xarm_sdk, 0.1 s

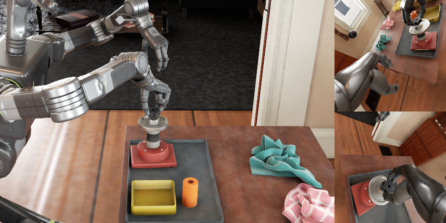R 499 -47 194, 0 0 -100, 66 76 0, 35, tips 16 22 124, 24 72 125, 6 71 125, -10 41 57, -22 41 52. L 479 233 240, 0 0 -100, -77 64 0, 56, tips 15 -11 124, 24 -82 126, 7 -82 125, -10 -40 66, -21 -39 59. Base. Camera 591 -1507 945, -3 89 -46, 100 4 2
right.set_servo_cartesian([498.8, -46.5, 194.2, -179.8, 0.1, 139.0])
right.set_gripper_position(311)
right.move_thumb(16.1, 21.6, 124.3)
right.move_index(23.9, 72.1, 125.0)
right.move_middle(6.4, 71.2, 125.2)
right.move_ring(-9.6, 40.7, 57.4)
right.move_little(-21.5, 40.8, 52.4)
left.set_servo_cartesian([479.3, 233.4, 239.8, 179.8, 0.0, -130.1])
left.set_gripper_position(495)
left.move_thumb(15.0, -11.4, 124.3)
left.move_index(23.8, -82.3, 125.6)
left.move_middle(6.6, -82.2, 125.2)
left.move_ring(-10.1, -40.3, 65.9)
left.move_little(-21.1, -38.7, 59.3)
base.move(0.0, 0.0, 0.0)

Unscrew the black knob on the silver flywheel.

right.set_servo_cartesian([499.2, -46.8, 195.0, -180.1, 0.1, 144.8])
right.set_gripper_position(329)
right.move_thumb(16.1, 20.6, 124.3)
right.move_index(23.9, 74.1, 125.0)
right.move_middle(6.4, 73.2, 125.2)
right.move_ring(-9.6, 39.9, 58.3)
right.move_little(-21.4, 40.8, 53.4)
left.set_servo_cartesian([479.3, 233.4, 239.7, 179.8, 0.0, -130.1])
left.set_gripper_position(496)
left.move_thumb(15.2, -11.8, 124.4)
left.move_index(23.8, -82.5, 125.6)
left.move_middle(6.8, -81.9, 125.4)
left.move_ring(-10.2, -40.5, 66.1)
left.move_little(-20.7, -38.7, 59.4)
base.move(-0.1, 0.0, 0.0)
